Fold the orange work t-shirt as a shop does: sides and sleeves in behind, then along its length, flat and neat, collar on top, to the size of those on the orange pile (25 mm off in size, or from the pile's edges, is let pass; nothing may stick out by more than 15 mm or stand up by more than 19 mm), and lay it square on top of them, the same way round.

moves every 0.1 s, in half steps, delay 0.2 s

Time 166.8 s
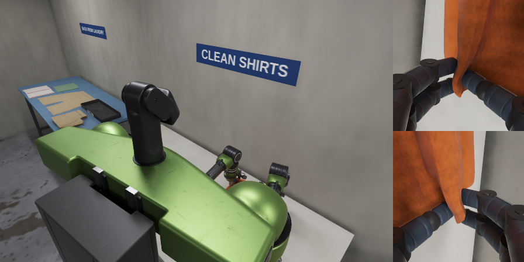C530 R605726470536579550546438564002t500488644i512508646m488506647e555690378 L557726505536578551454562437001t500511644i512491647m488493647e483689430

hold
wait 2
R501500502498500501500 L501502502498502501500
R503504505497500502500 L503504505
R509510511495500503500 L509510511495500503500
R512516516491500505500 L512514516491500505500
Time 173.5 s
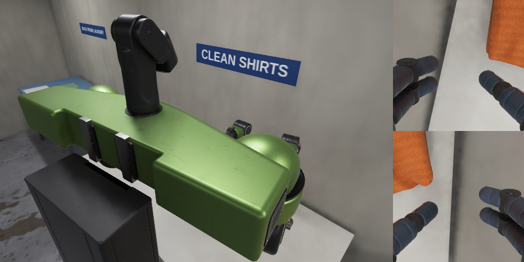C530 R613699482529587540551450570041t500471645i512528647m488529647e565639394 L565699516529587541449550430040t500529646i512472646m488472647e496636445

R498440497e504430507 L497440495e505430504
R498442497e504430507 L495442496e506428506
R496450498e504428507 L496448498e506426506
R496460498e504440507 L496460498e506436506
R496474498 L498474497
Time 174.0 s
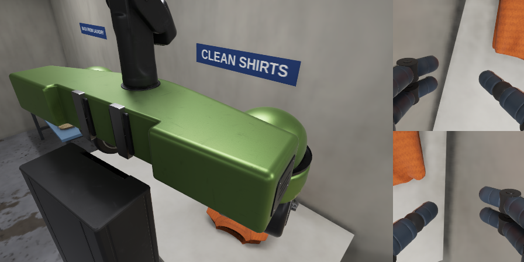C530 R613687482529587540551450570041t500471645i512528647m488529647e565627394 L565687516529587541449550430040t500529646i512472646m488472647e496624445

hold
R498494497
hold
hold
hold
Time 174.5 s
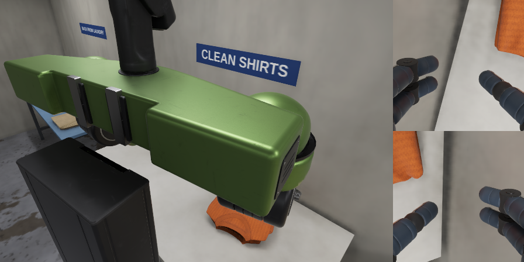C530 R613685482529587540551450570041t500471645i512528647m488529647e565623394 L565685516529587541449550430040t500529646i512472646m488472647e496620445

hold
R499498494t500501500i500499500m500499500 L496498493500498500500t500499500m500501500
R501498490500502500500t500506499i500495499m500495499 L495498489500496500500t500494498i500504499m500504499
R504500484500504500500t500502500i500498500m500498500 L497500480500492500500t500498500i500502500m500502500
R507500477500506500500t500507499i500494499m500494499 L498502471500490500500t500495499i500504499m500504499
R512502469502508499500t500499500i500500501m500500501 L498506459500484500500t500501501i500500501m500500501
R516504460502512499500i500501500m500501500 L499510449500480500500
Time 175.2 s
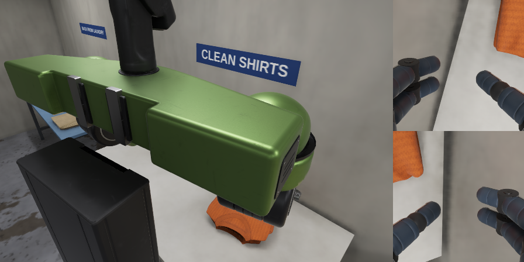C530 R614685480530587540552450570035t500474645i512526646m488526646e565625393 L565685515528587541451550429034t500526645i512474646m488474646e495622443

R520504453502514499500t500497501 L500512439498474501500
R523506446502516499500m500501500 L502514431498472501500
R525508441501518497500 L503516423498468501500t500501500
R525510438501520497500 L504518418498466501500
R524512436501522497500 L503520416498464501500
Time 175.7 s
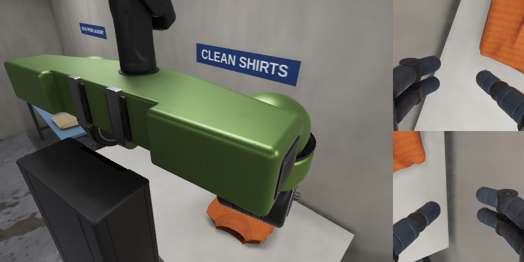C530 R618686472533586538557449564036t500473645i512526646m488526646e565633386 L565687504521587545463549421035t500526646i512474647m488474647e494631435

R523512437502522499500 L502522415496464500500
R521512438502522499500 L501522417496464500500
R522512440502522499500 L502522419494464501500
R519512442501522497500 L503522421494464501500
R517514443501522497500 L502524422493464500500
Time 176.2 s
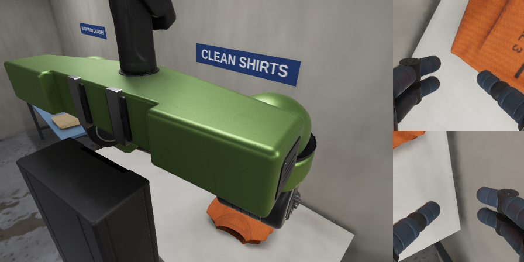C530 R623689460540586533566448555036t500473646i512526646m488526647e564641378 L566692488509588547483548414036t500527646i512474647m488474647e493638426

R513514445499522498500 L503524423495464499500
R512514446500522500500 L499526426495464499500
R509512450500522500500 L500526427493464500500
R509514450500524500500 L501526429493466500500
R506514452500524500500 L501528429492466498500
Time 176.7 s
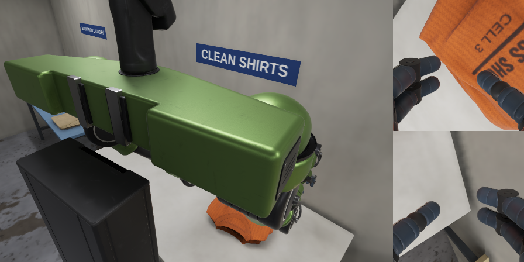C530 R627692448545585527573448544036t500473646i512526646m488526647e563646371 L567697472497590544506544410036t500527646i512474647m488474647e492642419

R506516452500524500500 L500528430492466498500
R504514453500524500500 L501528432491466496500
R503516451500524500500 L499528433488466496500
R501516452500524500500 L499528433487466494500
R500516453500524500500 L500528434487466494500
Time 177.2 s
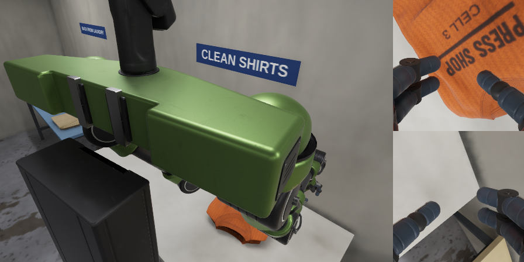C530 R629695439549585519579448531036t500473646i512526646m488526647e561650366 L567703458487592537528539412036t500527646i512474647m488474647e491645414

R501516455500524500500 L498530436487466494500
R499518456498526501500 L499532437486466492500
R497518457498526501500 L498532438487468489500
R495518456498526501500 L499534440487468489500
R495518456501526502500 L497532441486468488500
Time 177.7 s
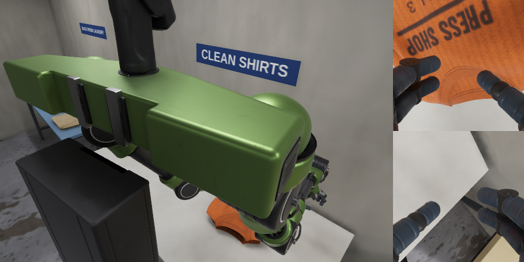C530 R629699429551585510584448517036t500473646i512526646m488526647e559653361 L567710444484596524550529418036t500527646i512474647m488474647e487649410

R494518459501526502500 L497534441486468488500
R492518460501524502500 L496534444484468486500
R492518463499524503500 L497532448487470487500
R490514468499522503500 L496530455487474487500
R491514473498518501500 L498524462490478487500
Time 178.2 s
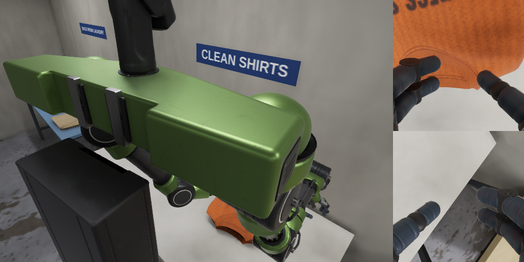C530 R629703421551586501586449501036t500473646i512526646m488526647e557656356 L568717432488599512569517430036t500527646i512474647m488474647e481654405

R492510479500516500500 L496520467491482489500
R492508484500512500500 L496516474495486491500
R493506488500510500500 L497512480496490493500
R495504491 L497508488
L498504492499496498500
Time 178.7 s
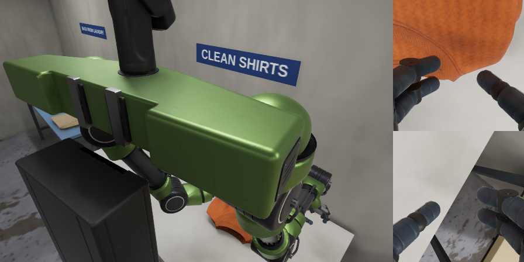C530 R627706416550587495586450491036t500473646i512526646m488526647e556657354 L567722425494600504579507440036t500527646i512474647m488474647e476657402

hold
R496498498
hold
hold
hold
hold
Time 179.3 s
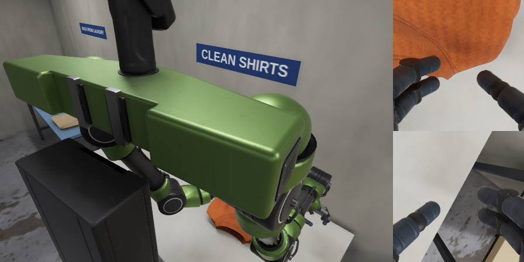C530 R627706415549587494586450490036t500473646i512526646m488526647e555657354 L568722424495600503581506441036t500527646i512474647m488474647e475657402

hold
R496498500
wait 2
L498502501499500498500
L498508501498500497500
L499518503497500495500
L499526503497500495500
L500530504496500493500
L500532504
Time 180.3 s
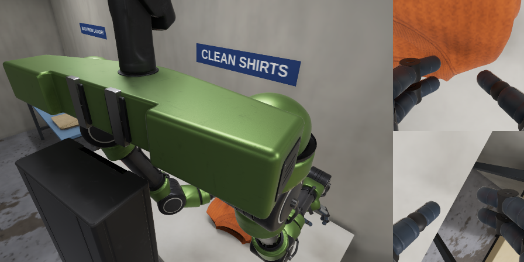C530 R627706415549587494586450490036t500473646i512526646m488526647e555657354 L568724424496600502581504441036t500527646i512474647m488474647e475657402

L499534503497500495500
L498534501
L497536499
L497534499
L497528499
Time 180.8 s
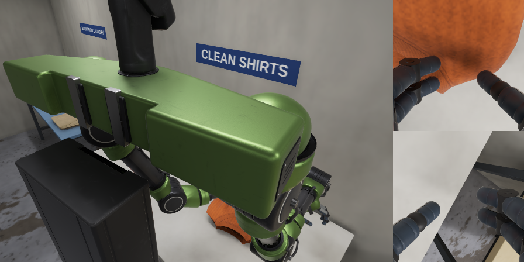C530 R627706415549587494586450490036t500473646i512526646m488526647e555657354 L568731425499600500581500441036t500527646i512474647m488474647e476657403

L497518499
L497510499
R498498501
hold
hold
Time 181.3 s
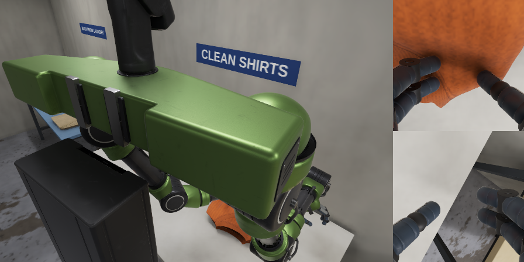C530 R627706415550587494586450490036t500473646i512526646m488526647e555657354 L568735425500600500581500442036t500527645i512474647m488474647e477656404

Li500499500
L497508499t500495500i500505500m500505500
hold
L497506499
L497504499t500495500i500505500m500505500
Lt500495500i500505500m500505500
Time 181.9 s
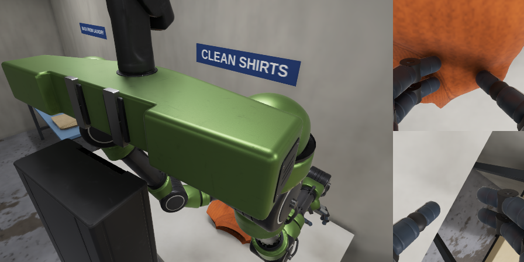C530 R627706415550587494586450490036t500473646i512526646m488526647e556657354 L568735425500600500581500442032t500525646i512476647m488475647e477656404

Lt500495500i500506500m500506500
L496504498t500494500i500506500m500506500
Lt500494500i500506500m500506500
Lt500494500i500506500m500506500
Lt500494499i500507499m500506499
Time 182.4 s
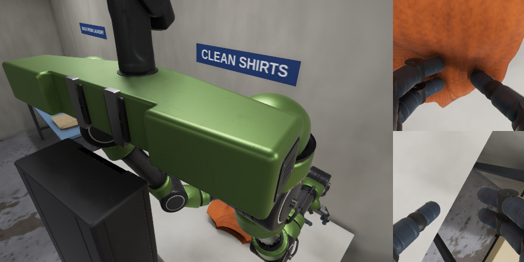C530 R627706415549587494586450490036t500473646i512526646m488526647e556657354 L569735425500600500581500441022t500519646i512480647m488480647e477656404

Lt500494499i500507499m500507499
Lt500494499i500507499m500507499
Lt500495500
Lt500495500i500506500m500505500
Lt500495500i500506500m500505500
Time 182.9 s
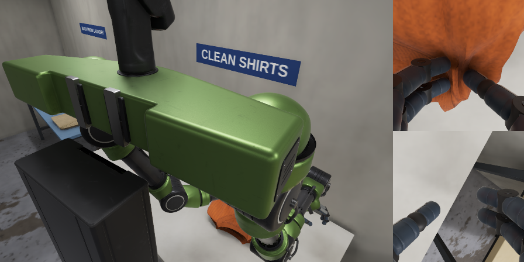C530 R627706415549587494586450490036t500473646i512526646m488526647e556657354 L569735425500600500581500441009t500512645i512485647m488486647e477656404

Lt500494500i500501500m500506500
Lt500496500i500501499m500507499
Lt500498499i500503499m500503499
Lt500488494i500512496m500511495
Lt500479488i500520492m500518491
